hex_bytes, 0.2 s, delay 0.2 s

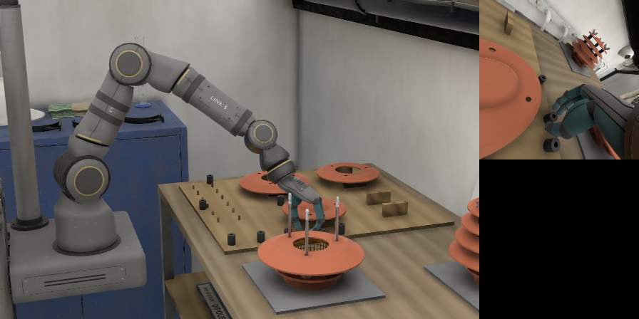R 134 592 1493, 0 100 0, 83 1 -56, 24, tips 13 21 104, 20 58 105, 6 57 105. Base. Camera 628, 0 28 96, 100 1 0

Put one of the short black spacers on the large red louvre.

800800800800800800C7680081C8028057E27FA800800800800800800
